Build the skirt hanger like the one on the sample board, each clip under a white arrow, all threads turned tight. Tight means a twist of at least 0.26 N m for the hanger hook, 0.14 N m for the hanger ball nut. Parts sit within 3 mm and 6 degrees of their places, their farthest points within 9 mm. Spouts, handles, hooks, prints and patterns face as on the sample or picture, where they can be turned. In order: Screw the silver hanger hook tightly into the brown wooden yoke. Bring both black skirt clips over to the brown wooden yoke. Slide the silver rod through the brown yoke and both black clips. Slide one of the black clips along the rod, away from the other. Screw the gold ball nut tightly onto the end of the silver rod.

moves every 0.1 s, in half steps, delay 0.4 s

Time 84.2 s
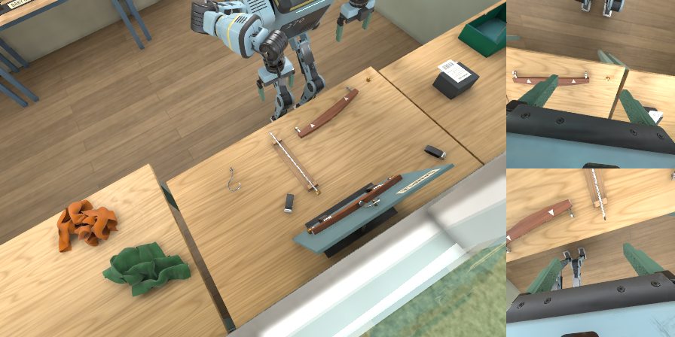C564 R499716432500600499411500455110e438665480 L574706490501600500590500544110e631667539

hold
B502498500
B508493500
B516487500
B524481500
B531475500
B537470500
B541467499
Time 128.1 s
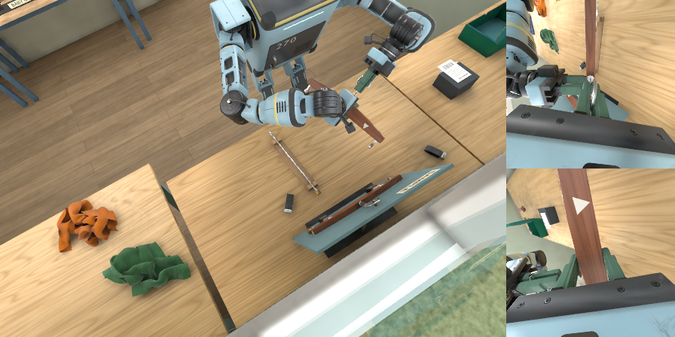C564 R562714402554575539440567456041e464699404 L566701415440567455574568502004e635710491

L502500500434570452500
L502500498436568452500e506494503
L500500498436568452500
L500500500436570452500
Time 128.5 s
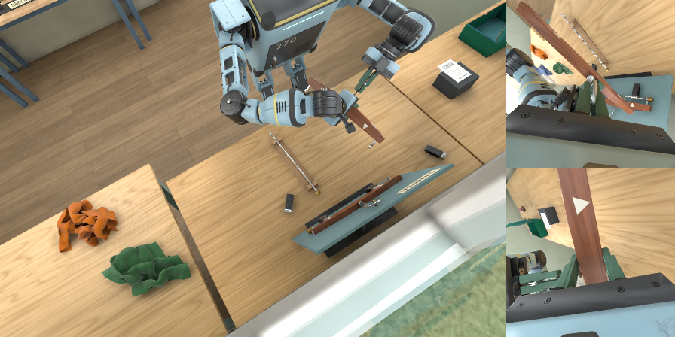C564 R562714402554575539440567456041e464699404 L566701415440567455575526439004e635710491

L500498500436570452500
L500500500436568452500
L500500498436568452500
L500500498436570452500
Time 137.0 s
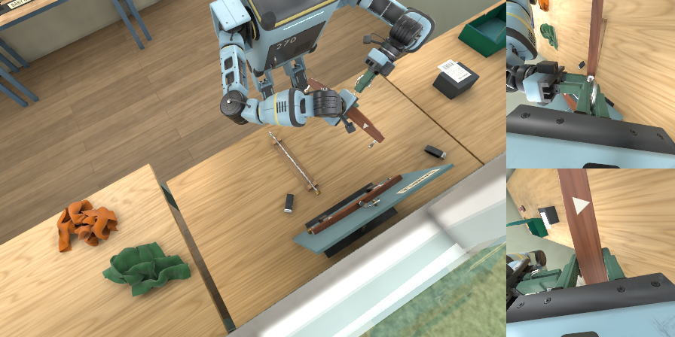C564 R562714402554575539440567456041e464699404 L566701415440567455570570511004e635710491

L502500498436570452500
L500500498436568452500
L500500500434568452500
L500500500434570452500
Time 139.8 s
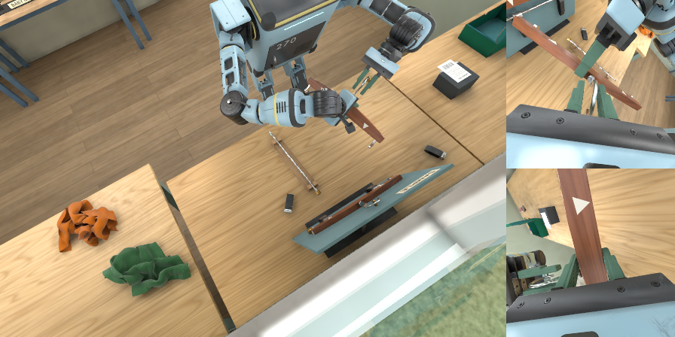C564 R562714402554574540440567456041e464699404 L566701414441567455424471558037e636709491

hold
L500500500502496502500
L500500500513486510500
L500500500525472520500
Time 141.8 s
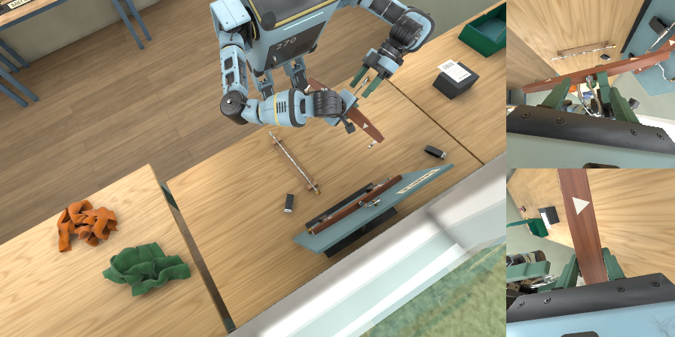C564 R562714402554574540440567456041e464699404 L566701414441566455542478412069e636709491

L500500500564430548500e502496500
L500500500562430547500
L500500500562430547500
L500500500562430547500
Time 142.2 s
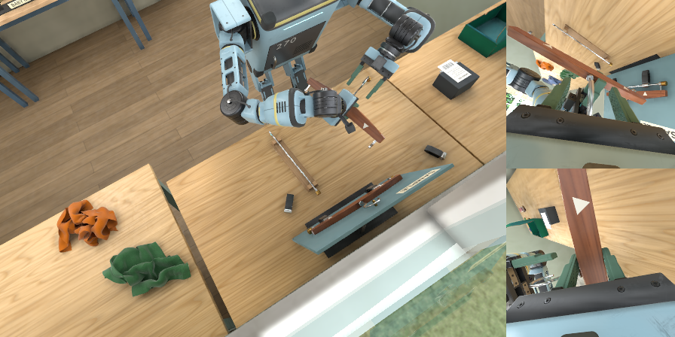C564 R562714402554574540440567456041e464699404 L566701414441567455578534448069e635710491

L500500500564430548500
L500500500564430548500
L500500500562430547500
L500500500562430547500e504498503
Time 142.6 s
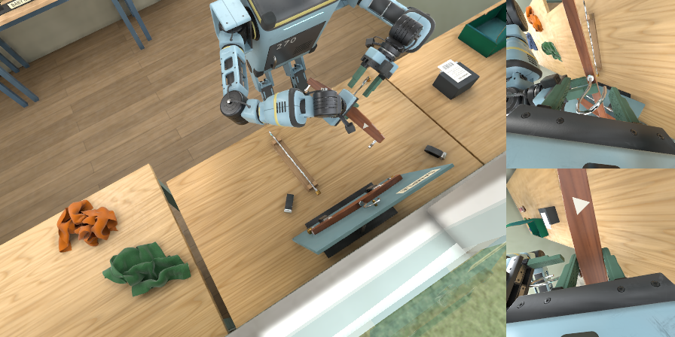C564 R562714402554574540440567456041e464699404 L566701414441567454570571513069e635710491

L500500502562430547500
L500500500562430547500
L500500500562430547500
L500500500560432547500
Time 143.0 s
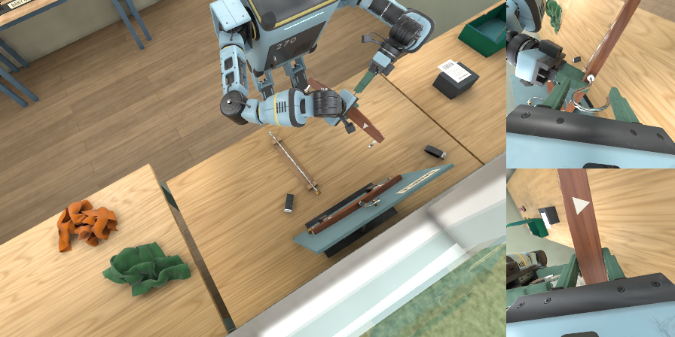C564 R562714402554574540440567456041e464699404 L566701414441567455521567571069e635710491

L500500500549444537500
L500500500536460527500
L500500500518480515500
L500500500505494505500
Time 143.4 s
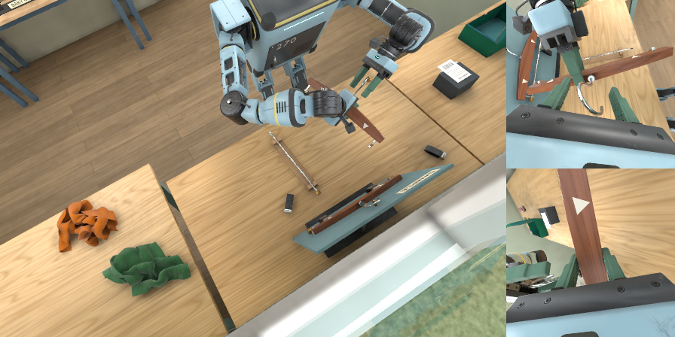C564 R562714402554574540440567456041e464699404 L566701414441567455461526589069e635710491

hold
L500500500500500500460
L500500500500500500460
L500500500500500500460
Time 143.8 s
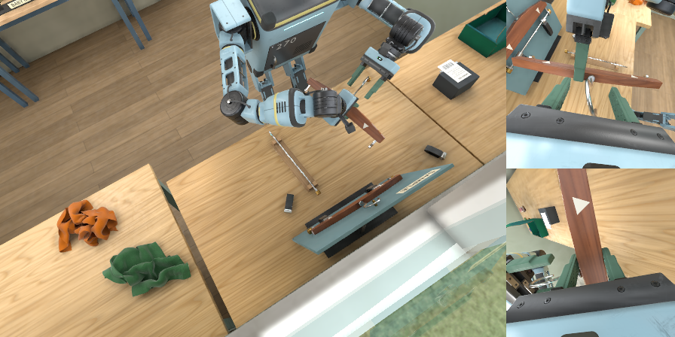C564 R562714402554574540440567456041e464699404 L566701414440567455443505582069e635711491

L500500500500500500460
L500500502500500500462
hold
L500500500
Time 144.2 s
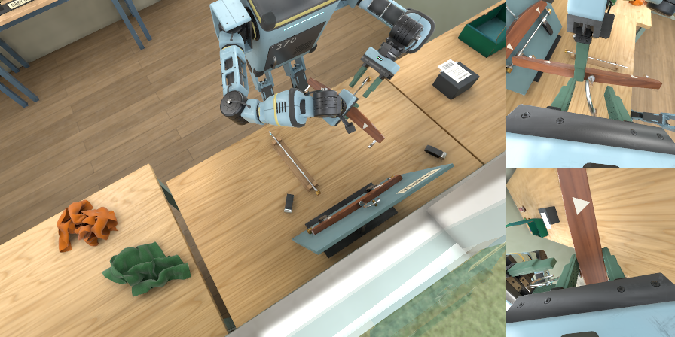C564 R562714402554574540440567456041e464699404 L566701414440567455443505582038e635711491

hold
hold
hold
L500498500487514490500
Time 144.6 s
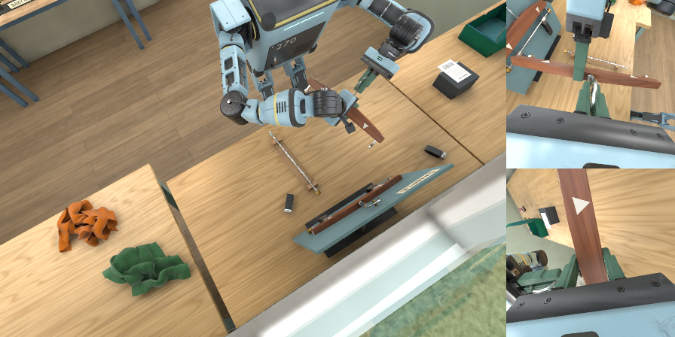C564 R562714402554574540440567456041e464699404 L566701415440567455443505582004e635711491

L500500500473530480500
L500500500456548467500
L500500498443560458500
L500500498438568453500
L500500500436570452500
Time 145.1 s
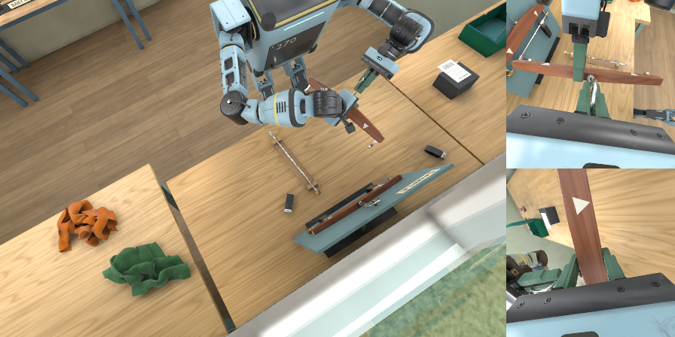C564 R562714402554574540440567456041e464699404 L566701415440567456453516587004e635711491

L500500500436570452500
L500500500436570452500e506492503
L500500500436570452500
L500500500436568452500
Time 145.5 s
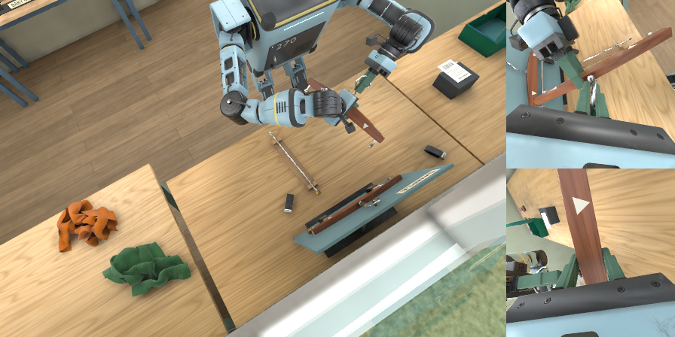C564 R562714402554574540440567456041e464699404 L566701414440567455508560579004e635710491

L500500500436568452500
L500500500436570452500
L500500500436570452500
L500500500436570452500
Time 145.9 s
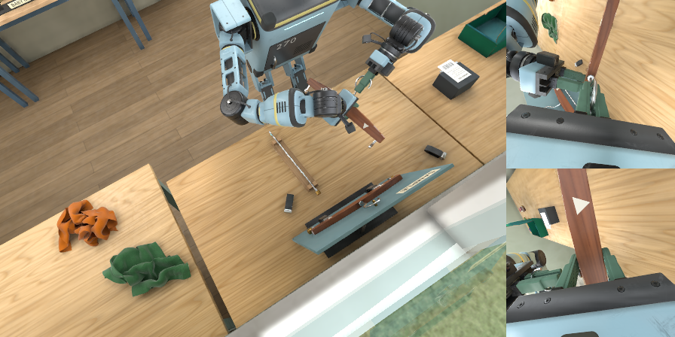C564 R562714402554574539440567455041e464699404 L566701414440567455562574528004e635709491

L500500500436570452500
L500500500436570452500
L502500500436568452500
L502500500436568452500
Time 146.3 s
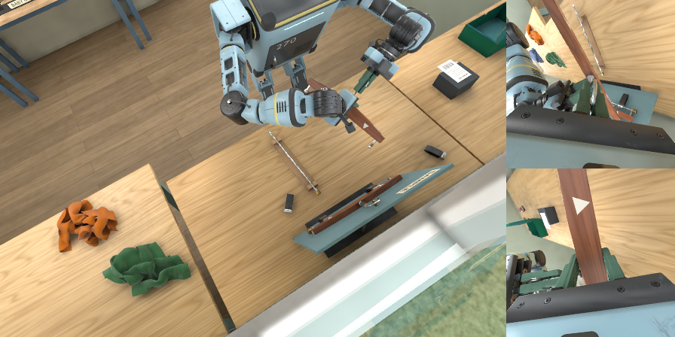C564 R562714402554575539440566456041e464699404 L566701414440566455580545460004e635709491

L502500500436570452500
L500500498436570452500
L500500498436568452500
L500500500436568452500
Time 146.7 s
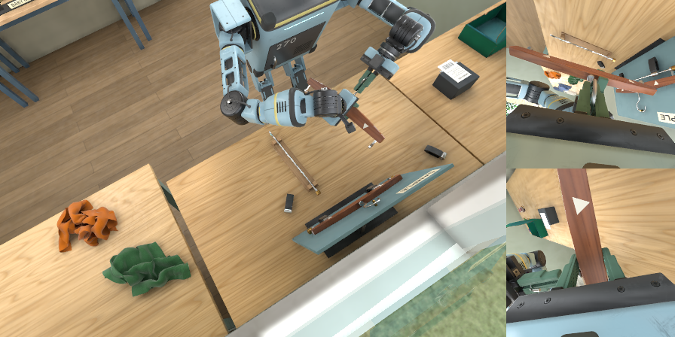C564 R562714402554575539440566456041e464699404 L566701414440566455552490415004e636709491

L502500500436570452500
L502500500436570452500
L502500498436570452500
L500500498436568452500e503494505
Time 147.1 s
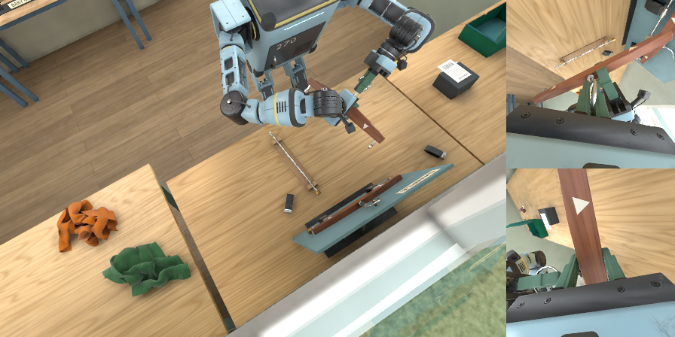C564 R562714402554575539440567456041e464699404 L566701414440567455495441419004e635709491

L500500498436568452500
L500500498436570452500
L502502498436570452500
L500500498438568455500
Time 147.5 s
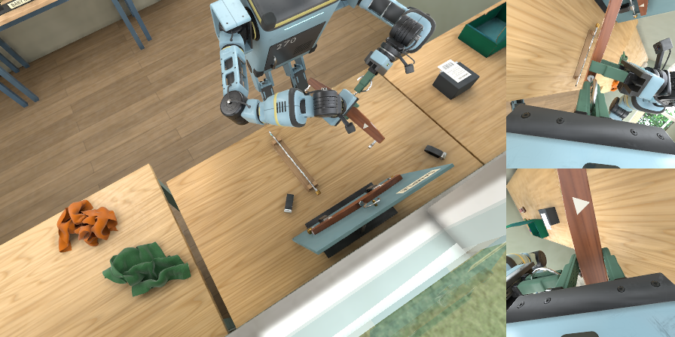C564 R562714402554574539440567456041e464699404 L566701414440567456440426470004e636709491

L500500500449554462500
L500500500464538473500
L500500500480520485500
R500500502502500500500
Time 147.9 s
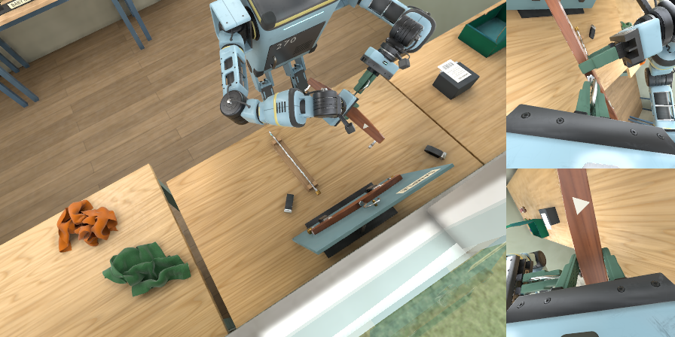C564 R562714402554574539440567456041e464699404 L566701414440567456420453537004e636709491

L500500498
hold
L500498498498500500540
L500498498498500500540
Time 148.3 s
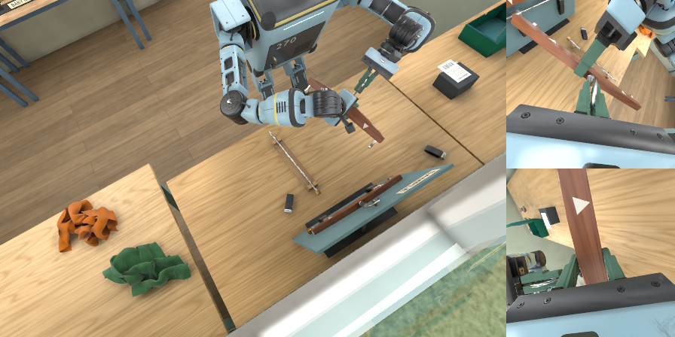C564 R562714402554574540440567456041e464699404 L566701415440567455424471558004e636709492

L500500500500498500540
L500500500500498500540
L500500502500500500528
hold
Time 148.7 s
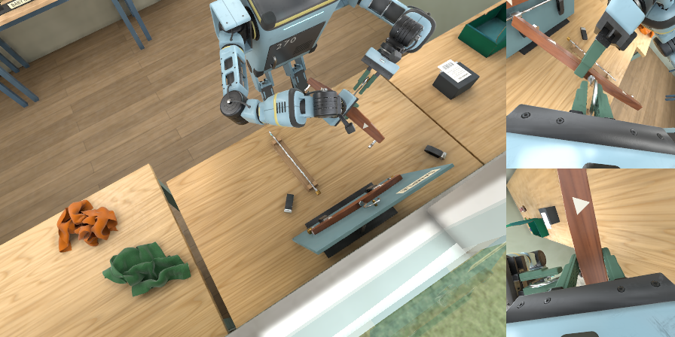C564 R562714402554574540440567457041e464699404 L566701414440567455424471558027e636709491

hold
hold
L500500500502498502500
L500500500513486510500
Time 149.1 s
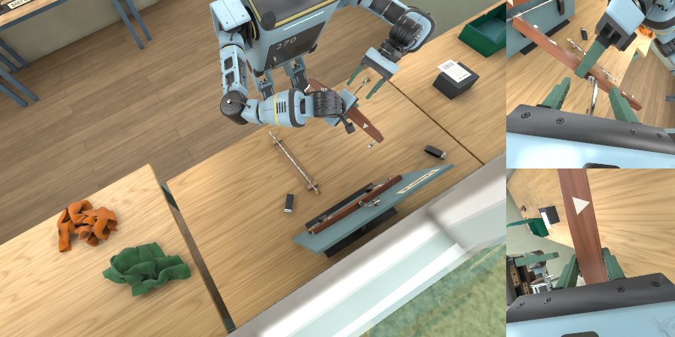C564 R562714402554574540440567457041e464699404 L566701414441567455424471558069e636709492

L500500500525470520500
L500500500542452532500
L500500500555438542500
L498500500562432545500
L498500500564432548500e502494498
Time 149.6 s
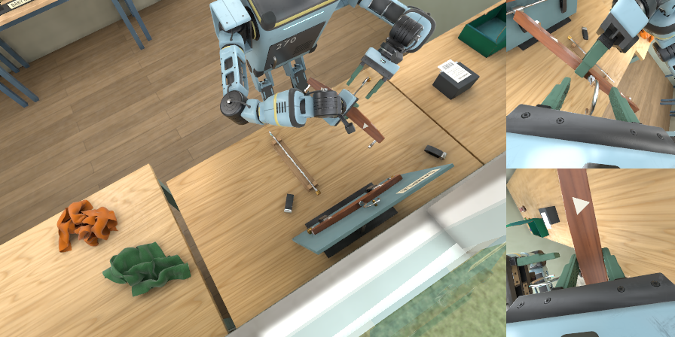C564 R562714402554574540440567457041e464699404 L566701414441567455421460546069e636709492

L500498500562430547500
L502500500562430547500
L500500500562430547500
L500502500564430548500
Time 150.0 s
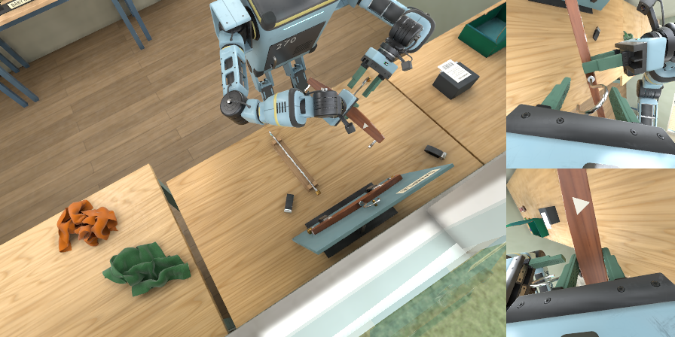C564 R562714402554574540440567457041e464699404 L566701414440567455432428485069e636709491

L500500500564430548500
L500500500564430548500
L500498500562430547500
L500498500562430547500
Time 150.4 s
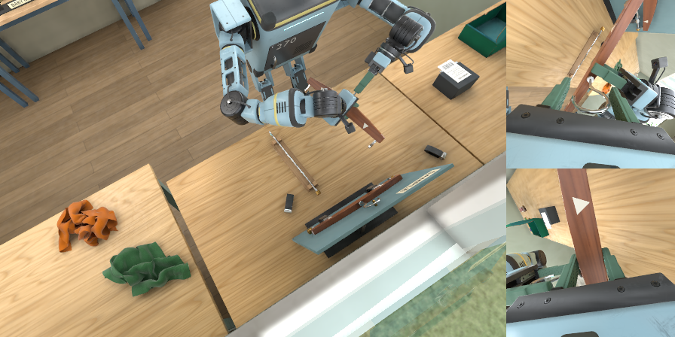C564 R562714402554574540440567457041e464699404 L566701414440566455481434427069e636709492

L500500500562430547500e502496502
L500502500564430548500
L500500500564430548500
L500500500562430547500
